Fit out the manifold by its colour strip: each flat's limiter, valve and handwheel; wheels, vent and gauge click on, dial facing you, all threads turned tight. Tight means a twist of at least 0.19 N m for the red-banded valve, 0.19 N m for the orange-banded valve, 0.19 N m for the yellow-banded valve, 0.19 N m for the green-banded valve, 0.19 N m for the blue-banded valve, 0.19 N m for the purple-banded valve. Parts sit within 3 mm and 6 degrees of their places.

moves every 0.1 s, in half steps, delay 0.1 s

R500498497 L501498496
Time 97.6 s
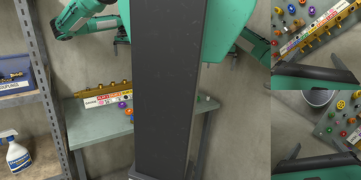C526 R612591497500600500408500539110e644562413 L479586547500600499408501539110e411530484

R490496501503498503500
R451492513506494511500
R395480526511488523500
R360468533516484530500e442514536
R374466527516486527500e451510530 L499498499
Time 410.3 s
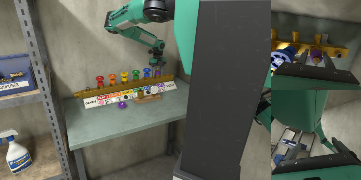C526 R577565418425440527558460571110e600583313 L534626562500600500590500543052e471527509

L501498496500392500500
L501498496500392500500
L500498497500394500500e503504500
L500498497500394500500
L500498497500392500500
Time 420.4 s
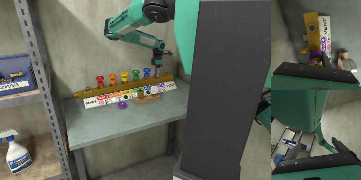C526 R577565418425440527558460571110e600583313 L535626562500600499508499400038e470535505

L500496497501578501500
L500496497501602501500
L500496497501608501500
L500496497501608501500e504488507
L500496497501608501500
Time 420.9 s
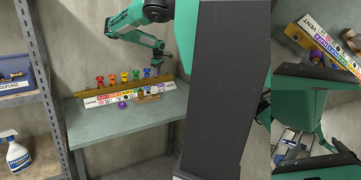C526 R577565418425440527558460571110e600583313 L535627562500600499435500424038e470534506

L500496497501608501500
L500498497501608501500
L500498497501608501500
L500498497500608500500e504494504
L501498499500608500500
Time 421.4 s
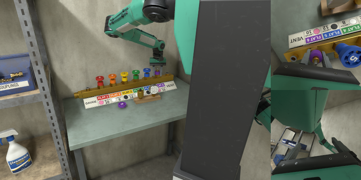C526 R577565418425440527558460571110e600582313 L535627562500600499401500514038e470532507

L501498499500608500500
L501498499500608500500e501490504
L500498497500608500500
L500496497500608500500
L500496497500608500500
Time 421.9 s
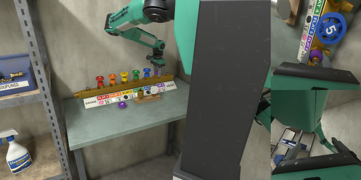C526 R577565418425440527558460571110e600583313 L534627562500600499459501591038e471530508

L501496496500608500500
L503496497500608500500e504492504
L503498497500608500500
L501498496500608500500
L501498496500608500500
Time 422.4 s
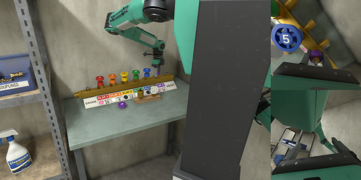C526 R577565418425440527558460571110e600582313 L534627562500600500555500583038e471529509

L501498496500608500500e500490503
L501498496500610500500
L501498496500608500500
L501498496500608500500
L501498496500606500500
